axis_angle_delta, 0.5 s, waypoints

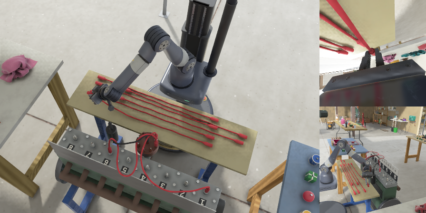R 435 -388 69, -15 -70 -70, 98 -20 0, 16. Base. Camera 1100 217 1419, -47 -15 -87, -37 93 4

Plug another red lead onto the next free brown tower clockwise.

position: 1.1 10.5 8.4; rotation: 0.49 -0.25 -0.83 34.6; gripper: 0.0
base: 0.0 0.0 0.0
